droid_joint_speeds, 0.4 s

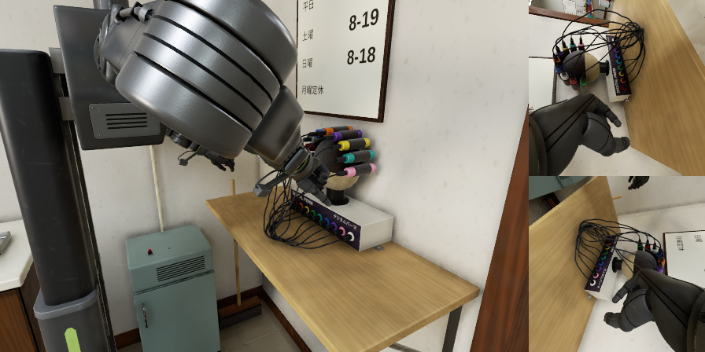R joints -12 84 -22 142 7 -36 10, 416 -240 213, 61 -29 -74, 43 90 -1, 9, tips 13 24 105, 13 55 106, 6 37 62, -8 34 55, -18 32 50. L joints -12 76 -36 141 -16 -52 25, 387 287 154, 52 44 -73, -64 77 0, 10, tips 13 -23 105, 13 -55 105, 5 -37 62, -8 -34 56, -18 -33 50. Torso joints 882. Base. Camera 43 -704 444, 43 86 -29, 89 -45 -2

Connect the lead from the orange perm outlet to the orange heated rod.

[-0.59, -0.19, 0.20, -0.14, -0.65, -0.26, 0.48, 0.89, 0.000, 0.000, 0.000, 0.000, 0.000, 0.000, 0.000, 0.000, 0.000, 0.000, 0.000, 0.000, 0.000, 0.000, 0.000, 0.00, 0.01, 0.00, 0.01, 0.00, 0.00, 0.00, 0.87, 0.000, 0.000, 0.000, 0.000, 0.000, 0.000, 0.000, 0.000, 0.000, 0.000, 0.000, 0.000, 0.000, 0.000, 0.000, -0.002, 0.000, 0.000, 0.000]
